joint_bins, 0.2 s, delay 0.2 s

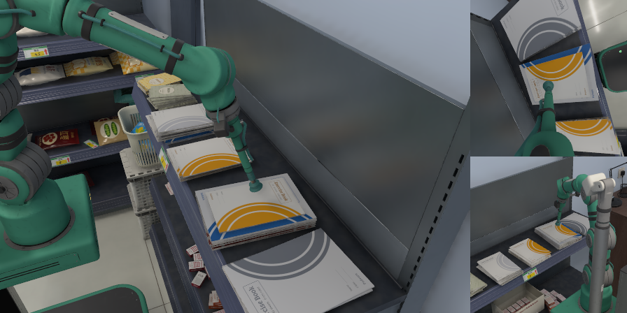R joints 26 1 16 97 -13 56 -120, 567 -238 84, 30 -11 -95, -93 20 -31, 40. Torso joints 515. Camera 264 -847 661, 31 75 -58, 92 -38 -1

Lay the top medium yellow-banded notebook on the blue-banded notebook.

127 110 130 140 133 107 137 255 128
